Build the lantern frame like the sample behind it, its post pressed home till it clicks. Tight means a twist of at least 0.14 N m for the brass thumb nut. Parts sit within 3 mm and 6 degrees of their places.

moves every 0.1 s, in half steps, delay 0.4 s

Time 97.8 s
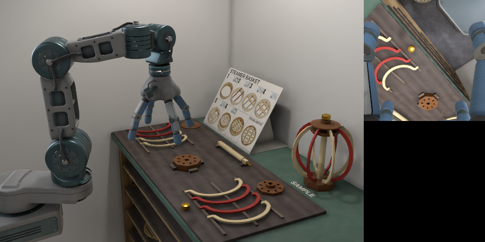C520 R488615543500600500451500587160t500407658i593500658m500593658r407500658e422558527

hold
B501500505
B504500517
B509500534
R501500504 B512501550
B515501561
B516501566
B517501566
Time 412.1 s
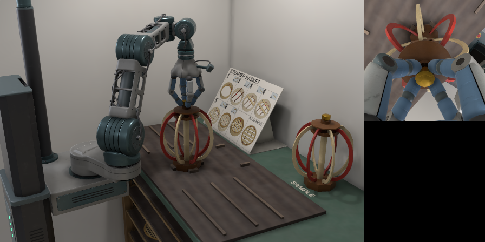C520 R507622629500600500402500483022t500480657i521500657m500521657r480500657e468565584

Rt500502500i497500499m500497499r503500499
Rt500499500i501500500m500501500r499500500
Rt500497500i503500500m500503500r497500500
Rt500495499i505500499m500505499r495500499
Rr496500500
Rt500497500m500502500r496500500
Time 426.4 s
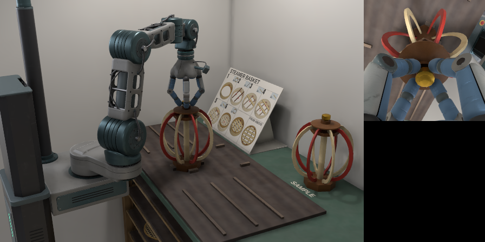C520 R507622629500600499400500501024t500480657i522500657m500523657r478500657e466560571

hold
R500500500500546500500
R500500500500590500500
R500500500500610500500t500507497i491500496m500489496r510500496
R500500500499612498500t500508497i490500495m500488495r512500495
R500500500499612498500t500509497i489500495m500486495r513500495
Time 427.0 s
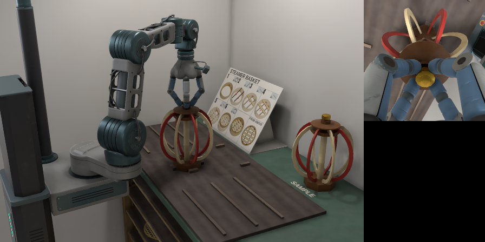C520 R507622629500600499400500504024t500480657i522500657m500523657r479500657e466560571

R500500500500610500500
R500500500500610500500t500509496
R500500500500610500500m500487494r512500494
R500500502500610500500
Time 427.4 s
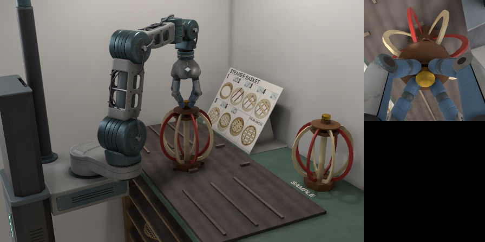C520 R507622629500600499433501575023t500480657i522500657m500523657r479500657e466560571

R500500500500612500500
R502500500500612500500e495510503
R502500500500610500500
R500500500500610498500
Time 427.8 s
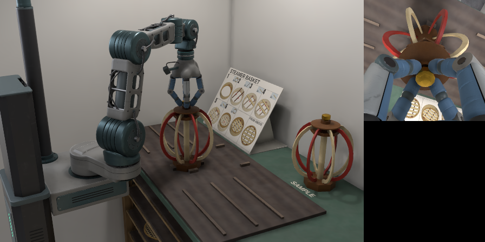C520 R507622629500600499518501598023t500480658i522500657m500522658r479500657e465561571

R502500500500612500500
R501500502500612500500
R500502500500612500500
R500500500500612500500t500507497i490501495r510501495
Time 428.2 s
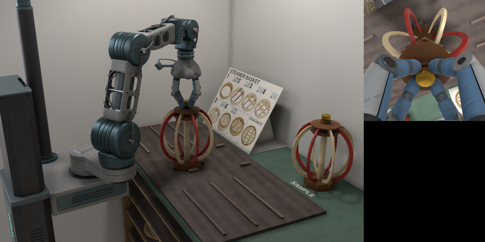C520 R507622629500600499584500554023t500480658i522500657m500523658r479500657e465562571

R500500500500612500500t500505498i493501497m500491496r507501497
R500500500500612498500t500506498i491501496m500490496r508501497
R500500500500472500500t500507497i490501496m500489495r509501496
Ri490501495r510501496
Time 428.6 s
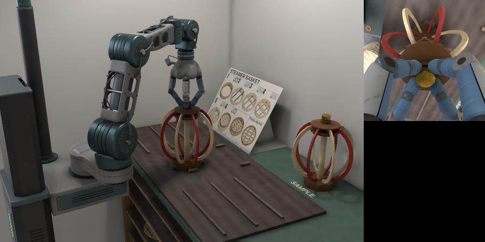C520 R507622629500600499599500485022t500481657i521500657m500522657r480500657e464563572

Ri490501496m500486494r510501496
Ri491501496m500488495r510501496
hold
Rt500508496i489501494m500486493r512501494
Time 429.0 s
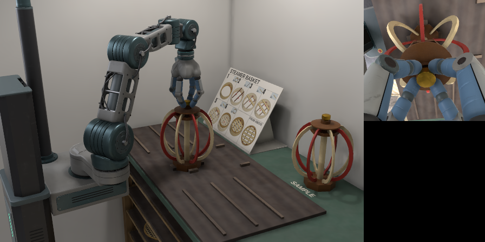C520 R507622629500600499594500466022t500481657i521500657m500523657r479500657e464564573

Rt500515492i478501488m500475486r523501487
Rt500523486i467501478m500464476r534501477
R500500500500508500500i467501479m500464477r534501478
R500498500500520500500t500516491i475501486m500472484r526501485
R500498500500528500500t500517491i474501485m500471483r527501484
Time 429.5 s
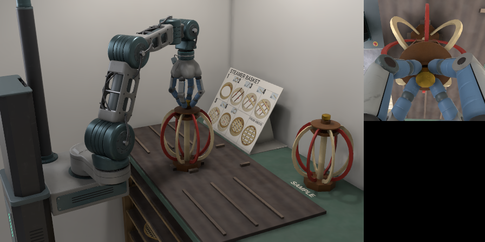C520 R507622629500600499594500467022t500481657i521500656m500522657r479500657e464564573

R500498500500528500500t500519489i471501482m500467480r530501481
R500498500500520500500t500522488i468501479m500464477r534501478
Rt500523486i466501477m500462475r535501476
Ri466501477r535501476
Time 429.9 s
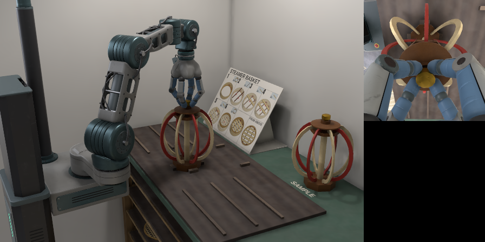C520 R507622629499600499591500458021t500482657i520500656m500522657r480500657e464565573

Ri466501477m500463475r535501476
Rt500523487i466501477r535501476
Ri466502477r535502476
Ri466502477r535502476
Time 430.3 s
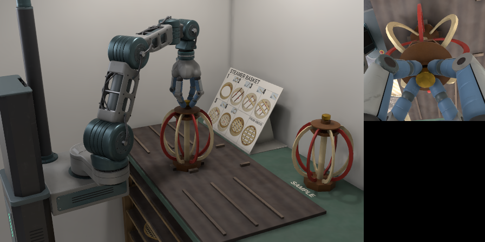C520 R507622629499600499586500450021t500482656i520500656m500522657r480500657e464565574

Ri466502477r535502476
Ri466502477r535502476
Ri466502477r535502476
Ri466502477r535502476
Ri466502477r535502476
R500496500t500522487i466502477r535502476
Ri466502477r535502476
Ri466502477r535502476
Ri466502477r535502476
Rt500514493i478501488m500476487r523502488
Rt500502499i496500498m500496498r504500498
Rt500498500i502500500m500502500r498500500
Rt500496500i504500500m500504500r496500500
Rt500491500i508500500m500507500r493500500
Rt500487500i512500500m500511500r489500500
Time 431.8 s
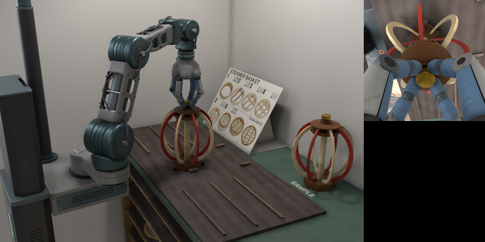C520 R507622629499600499586500450022t500481657i521500656m500523657r480500657e464565574

Ri508500501m500506500r492500500
Rt500495500i504500501
R500496500500500498500
R500488498t500501500
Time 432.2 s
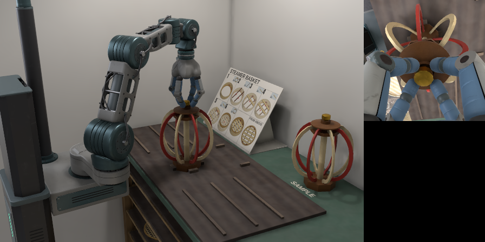C520 R507622629499600499586500449035t500474657i527500657m500528657r474500657e464565574

R500476498503500497500
R503466497506500493500e505470487
R505460489507500489500t500493500i507500500m500507500r493500500e504472491
R513464470508500481500e496484483
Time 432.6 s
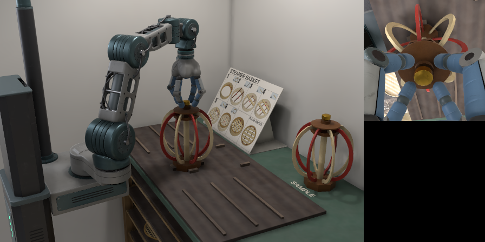C520 R507621629500600499586500448047t500467657i533500658m500533658r468500657e464564573

R521466445512500476500e483496457
R532468423513500470500i502500500m500502500
R540470417516500469500
R536472426515502471500
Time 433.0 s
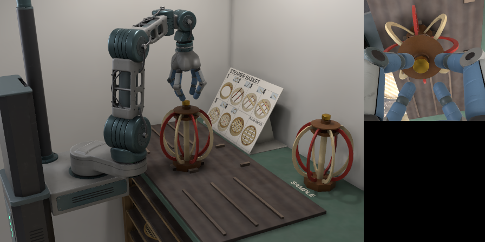C520 R509613628506600504586497448053t500464657i536500658m500536658r465500657e464559571

R528476441512502476500
R522484460508500483500
R514490477504500491500
R507496489
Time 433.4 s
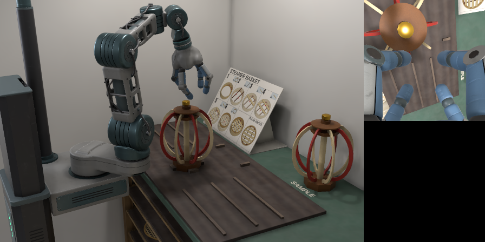C520 R516605611529594517583484447060t500461657i539500658m500539658r461500657e454561551

hold
hold
hold
hold
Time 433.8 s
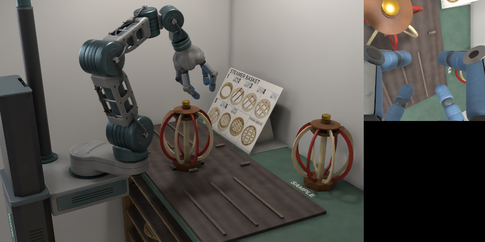C520 R519602605537591520581479446060t500460657i539500658m500539658r461500657e449563546

hold
hold
hold
hold
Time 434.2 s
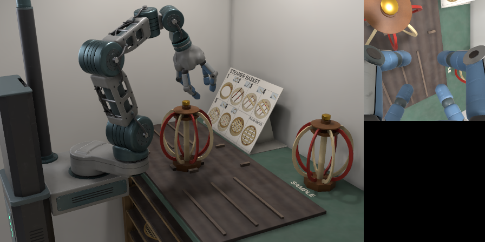C520 R520602605537591520581479446060t500460657i539500658m500539658r461500657e448563546

hold
hold
hold
hold
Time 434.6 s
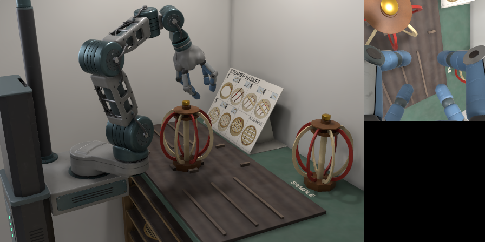C520 R520602605537591520581479446060t500460657i539500658m500539658r461500657e448563546

done
